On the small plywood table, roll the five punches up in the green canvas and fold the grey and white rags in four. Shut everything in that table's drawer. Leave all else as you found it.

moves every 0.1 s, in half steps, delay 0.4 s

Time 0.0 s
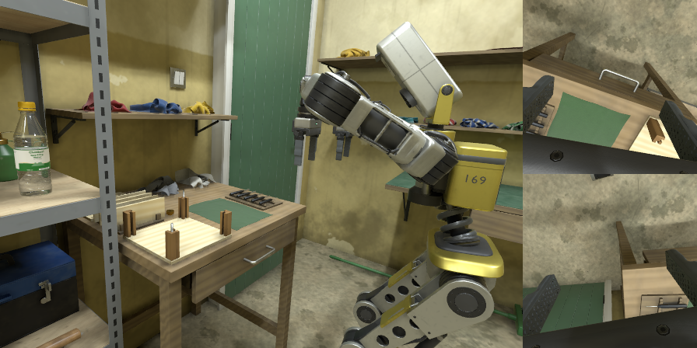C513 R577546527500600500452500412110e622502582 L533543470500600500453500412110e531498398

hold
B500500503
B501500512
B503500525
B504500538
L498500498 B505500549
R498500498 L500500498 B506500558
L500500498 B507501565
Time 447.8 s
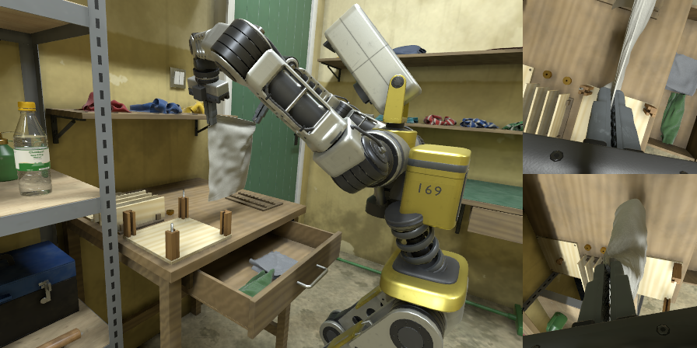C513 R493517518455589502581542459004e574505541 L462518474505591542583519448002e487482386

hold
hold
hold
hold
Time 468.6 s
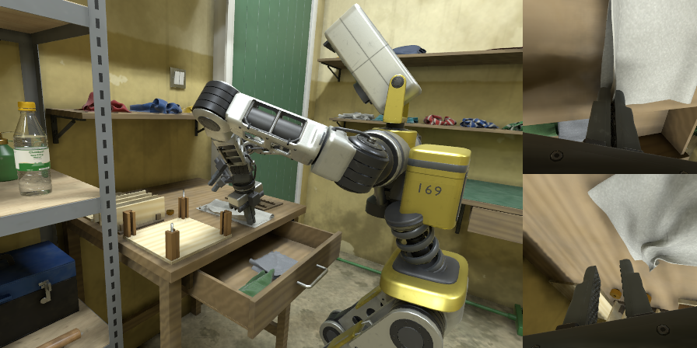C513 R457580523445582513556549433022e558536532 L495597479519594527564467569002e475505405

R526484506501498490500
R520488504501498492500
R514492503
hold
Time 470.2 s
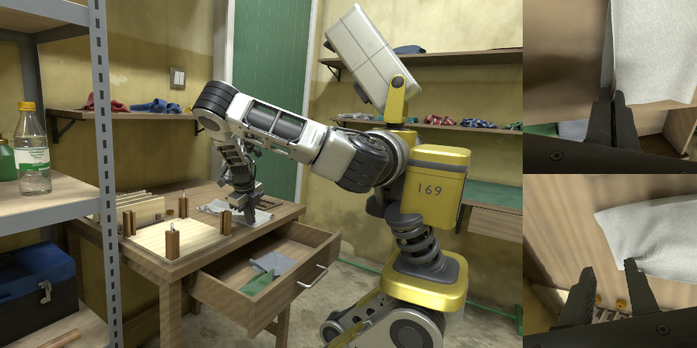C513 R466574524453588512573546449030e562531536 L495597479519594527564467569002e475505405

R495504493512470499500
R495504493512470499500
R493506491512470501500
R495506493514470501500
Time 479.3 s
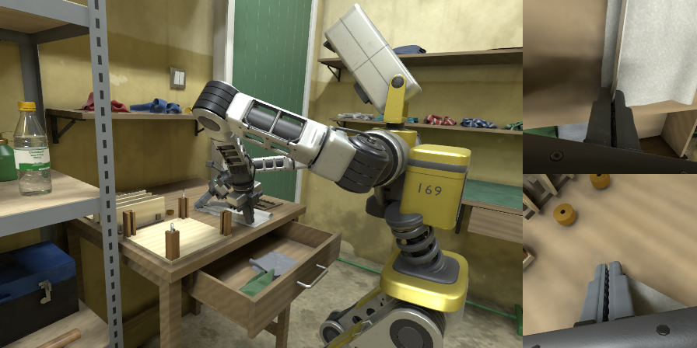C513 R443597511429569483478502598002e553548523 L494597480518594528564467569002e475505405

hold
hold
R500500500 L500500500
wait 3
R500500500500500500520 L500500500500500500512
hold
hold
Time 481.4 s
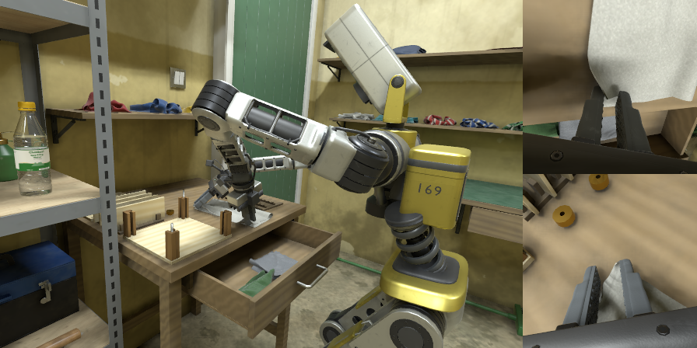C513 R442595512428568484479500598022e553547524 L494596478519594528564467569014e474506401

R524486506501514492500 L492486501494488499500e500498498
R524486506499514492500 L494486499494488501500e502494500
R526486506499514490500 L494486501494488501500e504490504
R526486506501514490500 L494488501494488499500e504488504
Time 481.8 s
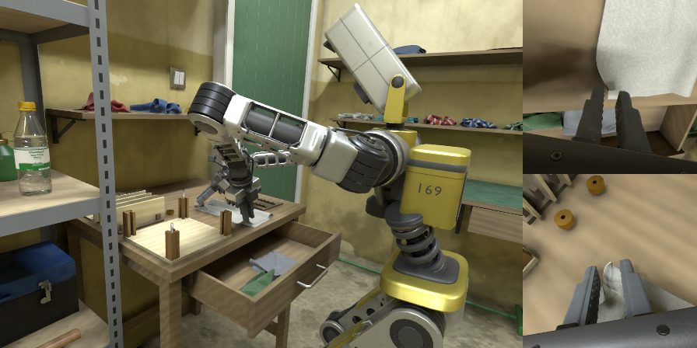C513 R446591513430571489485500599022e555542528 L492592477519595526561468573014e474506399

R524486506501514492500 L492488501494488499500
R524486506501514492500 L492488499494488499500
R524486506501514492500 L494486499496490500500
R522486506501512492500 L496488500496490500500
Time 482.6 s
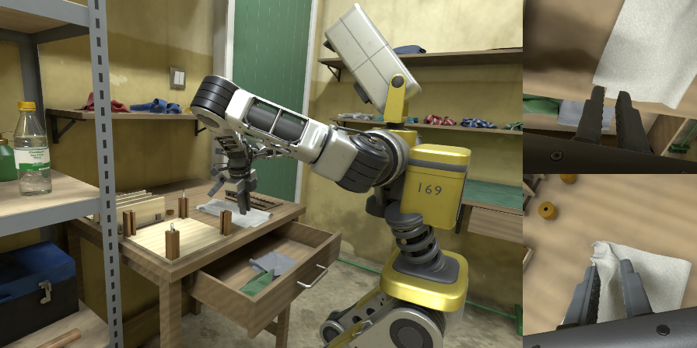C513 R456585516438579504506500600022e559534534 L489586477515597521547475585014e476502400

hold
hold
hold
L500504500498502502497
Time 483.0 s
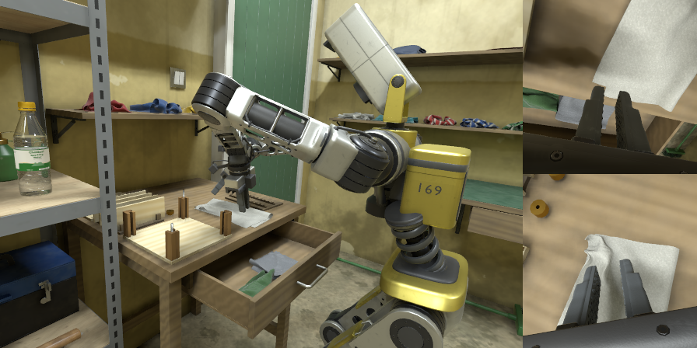C513 R459583516441581507512500599022e560533534 L489585477514597519543476587014e476502401

L500508500496502504500
L502514502493504505497
L502518502493504507500
L502522502491506507497
L500526502491508509500
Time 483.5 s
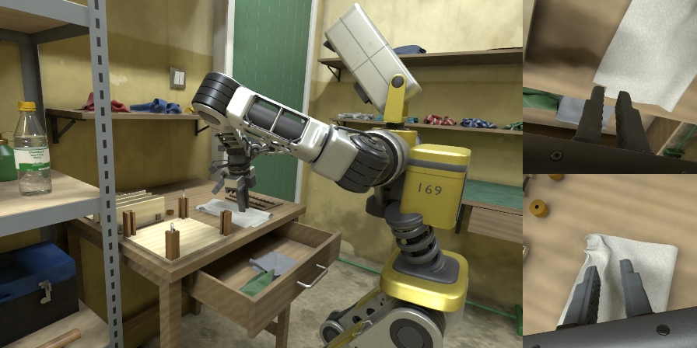C513 R459583516441581507512500599022e560533534 L489585477513597518544478587011e476501402

L500530502491508509500e503514530
L500532502491506507500e498524524
L500532502493504505500e496526518
L500530500e497520512
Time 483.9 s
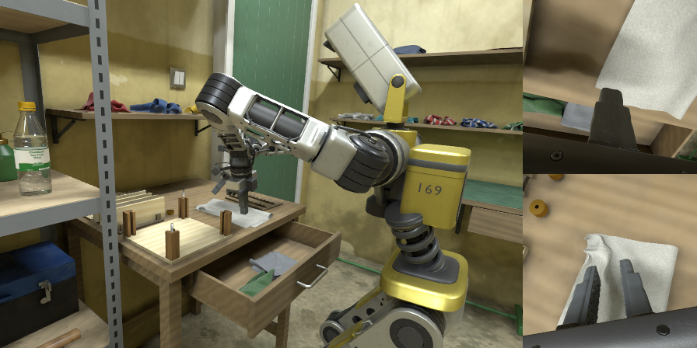C513 R459583516441581507512500599022e560533534 L489589477509599512548485586000e477502408

L500526500e497514508
L500518500e498508504
L500510500e500504502
hold
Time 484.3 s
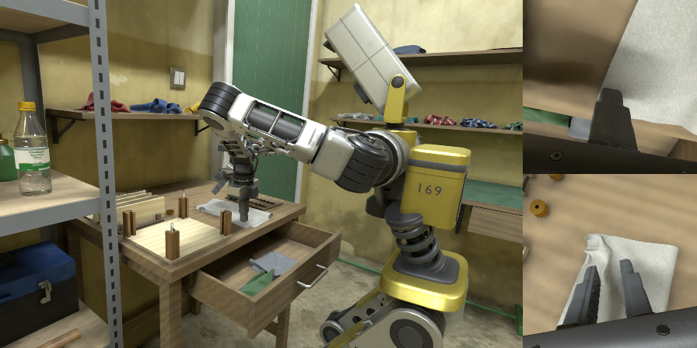C513 R459583516441581507512500599022e560533534 L489596477504600506552492585000e477507412

hold
hold
hold
hold
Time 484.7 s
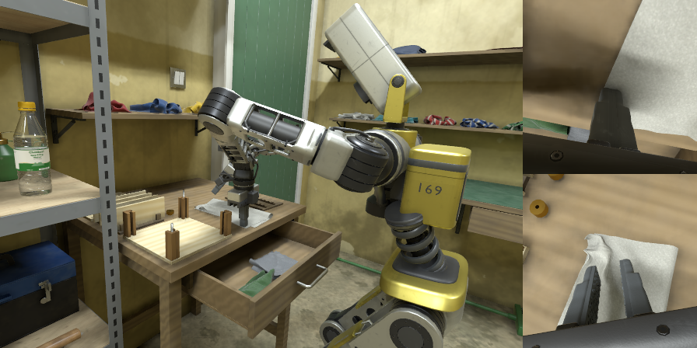C513 R459583516441581507512500599022e560533534 L489599477504600506552492585000e476508413

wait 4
L502504500
L504504500
L508504503
L510504503
L512504503
L512504503
L510504503
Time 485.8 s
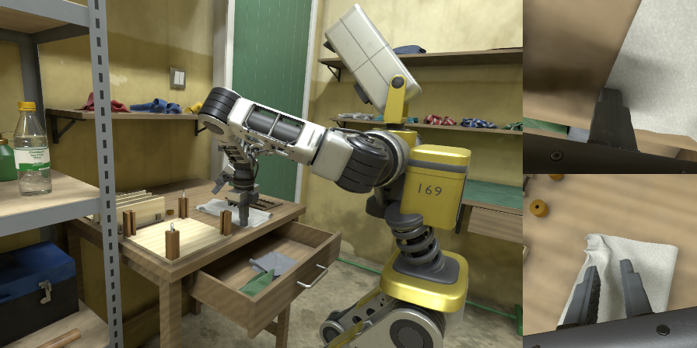C513 R459583516441581507512500599022e560533534 L489599478504600506552492585000e477507413

L510504503
L512504505
L512502505
L510504503
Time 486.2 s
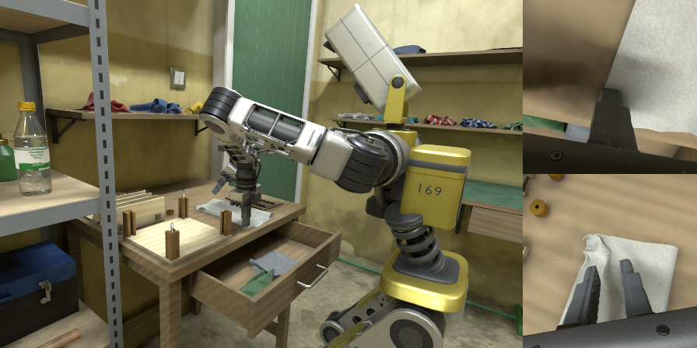C513 R459583516441581507512500599022e560533534 L491599479504600506552493585000e477507414

hold
L504504500
hold
hold
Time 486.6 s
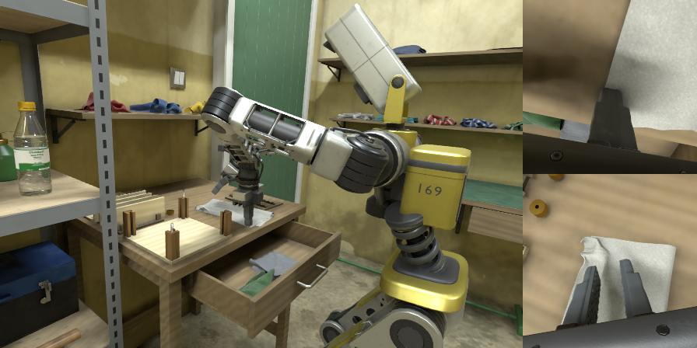C513 R459583516441581507512500599022e560533534 L493599479504600506552493585000e478507416

R502500502498504498508 L500500500500498498500
R504500502498508496500 L500496500
R506498505498512496500 L500492500500496498500
R508498505499516494500 L498486500
R511498507497522490500 L498482500500494498500
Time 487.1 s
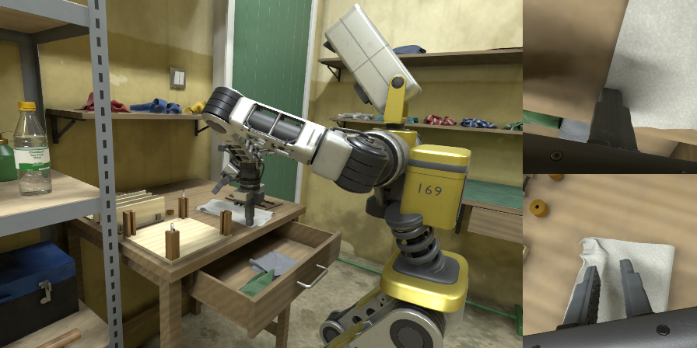C513 R459583516441581507512500599022e559533534 L493599480504600506552492585000e478507416

R511498509497524490500 L498482502500492498500
R507498507499516494500 L498488502
hold
hold
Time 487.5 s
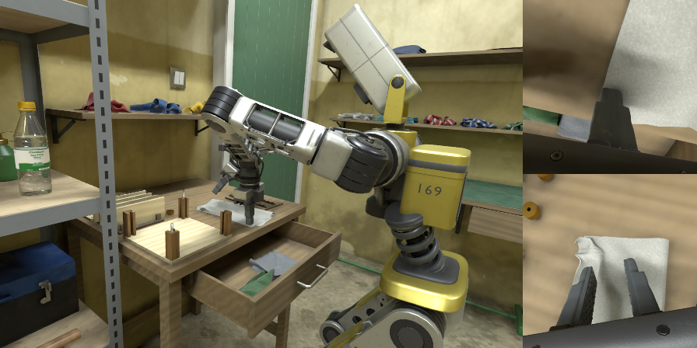C513 R460583517446583512522501598030e558531533 L493597480505600507550492586000e478506414

hold
R506500505498510496500 L498492500500496500540
R511500507497522490500 L496484500500492500540
R513500507493526491500 L492484501500488498540
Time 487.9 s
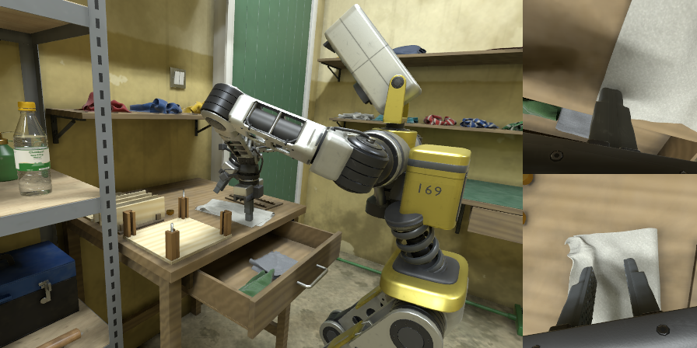C513 R462583518451585516532500595030e557531532 L493595480506600507547491588000e478505414

R514500505488526495500 L490488503500484496519
R514500505486526497500 L487490507500480498500
R514500503486524497500 L489492505500478498500
R514502503486524499500 L488492505500480498500
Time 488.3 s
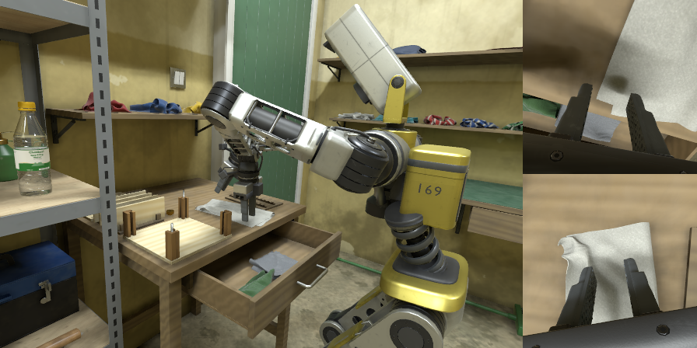C513 R464583520457588519543501590030e556530530 L492592480506600507542491590046e478504413

R512502505486526499500 L486492505500480496500
R512500505486526499500 L486492505500478496500
R512500503486524497500 L488492505498478498500
R514502503486524497500 L485490507498480498500
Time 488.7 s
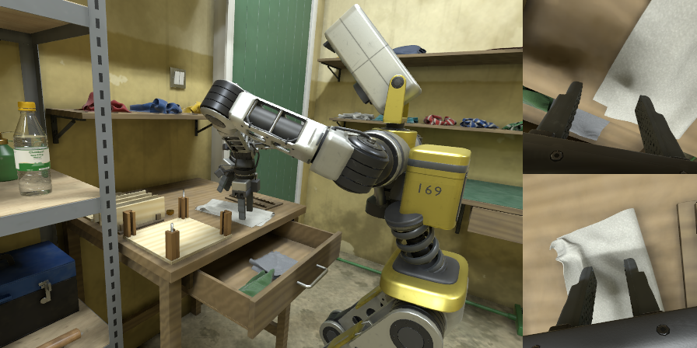C513 R467583521462591518559509580030e556530531 L489591481506599508528490596056e478504412

R514502505486526499500 L488492505500480498500
R512502505486526499500 L488492505500478498500
R512500503486524499500 L488492505500478498500
R512500503486524497500 L486492505500480496500
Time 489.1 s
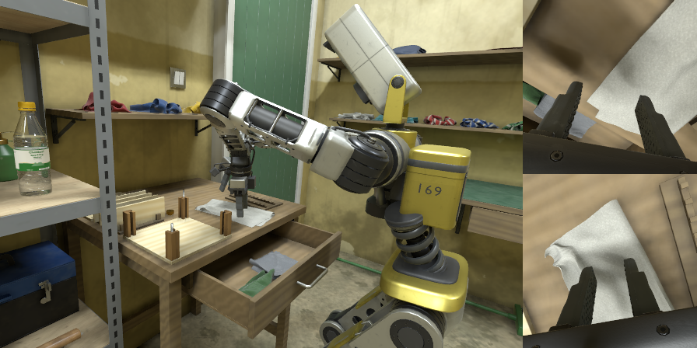C513 R469583521467593515574516566030e557531532 L486589482507599509512490599056e478503412

R512500503486526497500 L486492505500480496500
R512500501486526499500 L486492505498478498500
R514500503486524499500 L488492505498478498500
R514502503486524499500 L488492505500480498500
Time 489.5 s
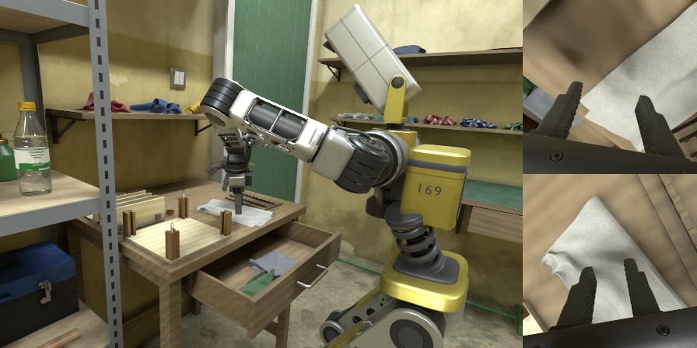C513 R472583522471595511585521549030e558531533 L483587483508599510496490599056e478503412

R510502503486526497500 L486492505500480498500
R510502501486526497500 L485494507500478496500
R512502501486524497500 L487496509498478496500
R512506499488524495500 L491502511498476498500
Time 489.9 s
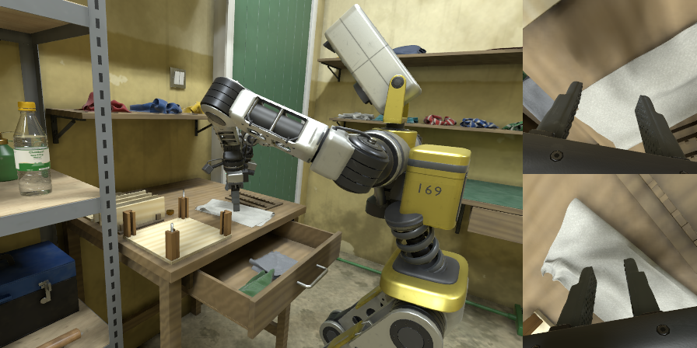C513 R475583523473596506593524529030e560532534 L480585484508599511480491598056e478502412

R511508495489526493500 L492506517498474498500
R509508491491526493500 L492508519498472496500
R509508493491524491500 L492508519498472496500
R509510493489524491500 L492510519500472498500e499516514
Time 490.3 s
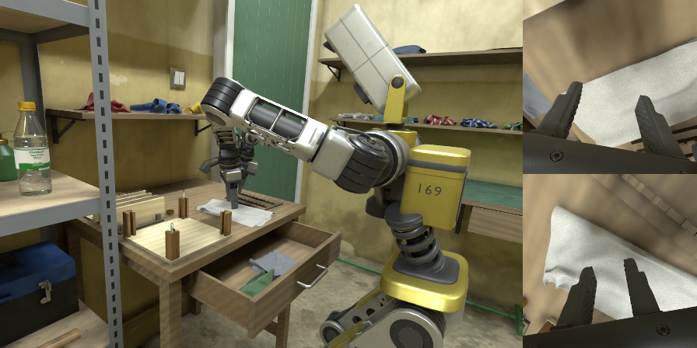C513 R477584523477597501597523509030e561533535 L478584486508599512463492593056e478502413

R509510493489526491500 L492510521500472498500
R509510491491526491500 L492510521498472496500
R509510491491526491500 L492508519498470496500
R509510493489526491500 L490510519498470496500
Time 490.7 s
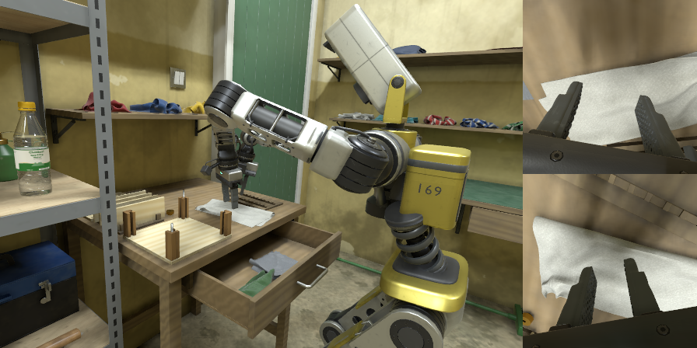C513 R479586521483598497598517489030e559534534 L476586490508599513445494583056e479505417

R509510493489524491500 L492510519498472498500
R509510493491524493500 L492510519498472498500
R509510493491524493500 L492510519498474498500
R507516495493520493500 L493518515500480498500
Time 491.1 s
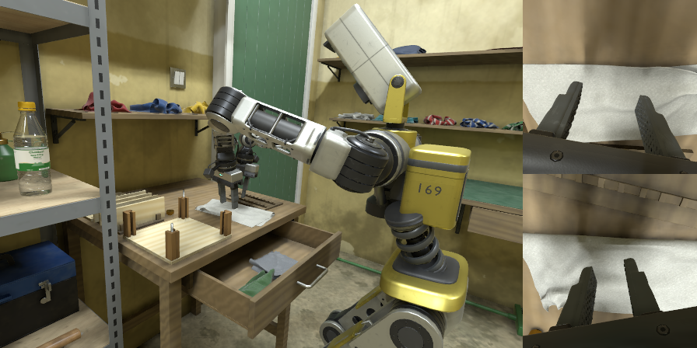C513 R481588520489599493595508468030e559535533 L474588495509599513428497569056e480507421

R503524494494512495500 L497526510500488498500
R500528496 L499528506500494498500
R500526498 L502526502
R500518500500500500500 L500516500
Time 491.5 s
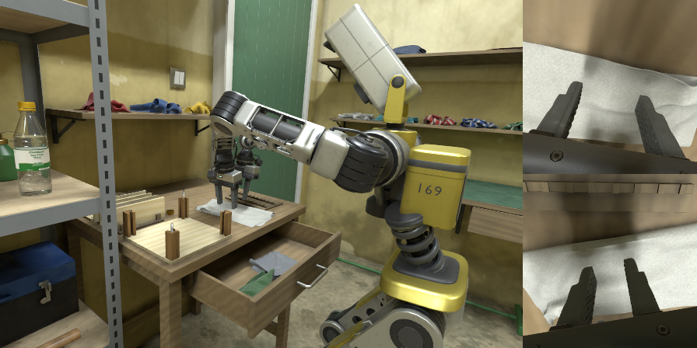C513 R483590518492599488588501453030e558537533 L473591499508599514416499554056e481510425

L500506500
hold
hold
R500504500 L500504500
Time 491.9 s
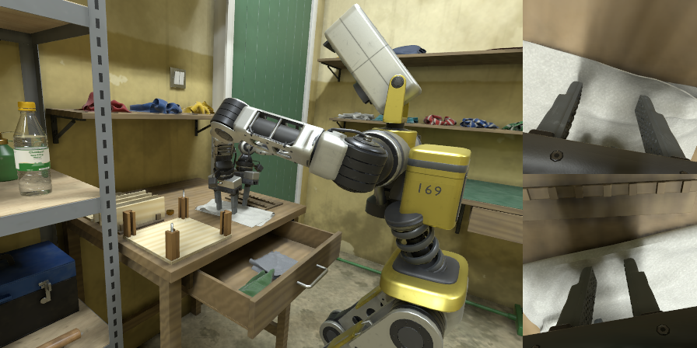C513 R483596518493599487587499451030e558540532 L472596499508599514415500552056e481513427

R500508500 L500508500
R500512500 L500510500
R498512500 L500510500
hold
R500502500
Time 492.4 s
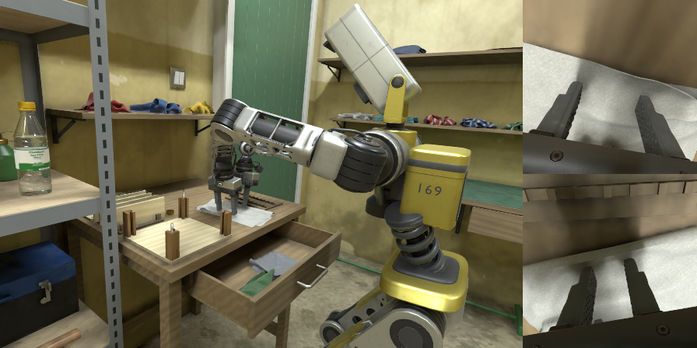C513 R483596518493599487587499451030e558540532 L473597499508599514415500552056e481513427

hold
hold
hold
R500502500 L500502500
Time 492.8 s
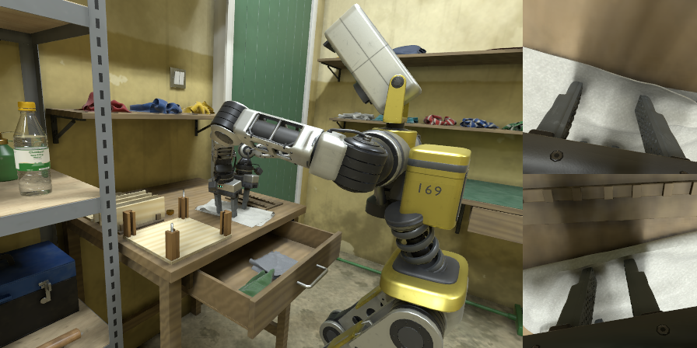C513 R482598518493599487587499451030e558541531 L473598499508599514415500552056e481514427

R500504500 L500506500
R500506500 L500508502
L500508502
R500506500
hold
R500506500
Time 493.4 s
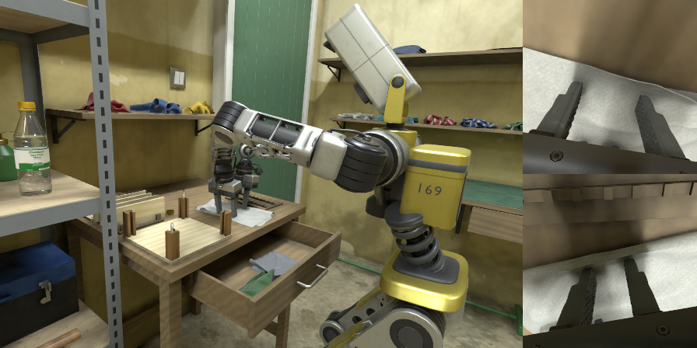C513 R483598518493599487587500451030e558541531 L473599499508599514415500552056e481514427

R500506500 L500510500
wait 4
R500506500500500500490 L500510500500500500490
R500506500500500500490 L500508500500500500490
R500506502500500500490 L500510500500500500490
R500508502500500498490 L500510500500500500490
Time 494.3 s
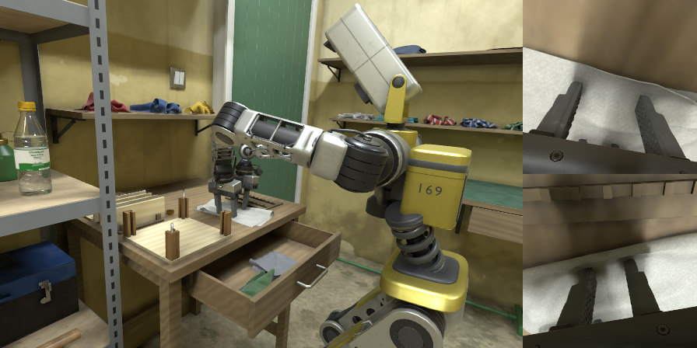C513 R482599517493599487587500451030e558541531 L472599499508599514415500552056e481515428

R500506502500500498491 L500510500500500500490
R502506502500500500495 L500510498500500500490
R502508500500500500495 L502510498500500500490
L500510498498500500490
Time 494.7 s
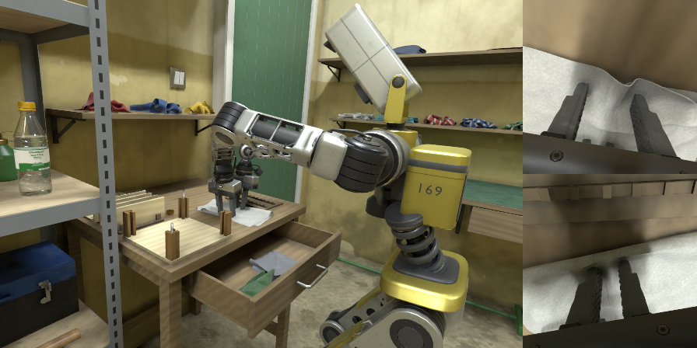C513 R482599517493599487587500451011e558541531 L472599500508599514415499552036e481515428

L500510498498500500490
L500510500500500500491
L500510498500500500492
L500510498500500500494
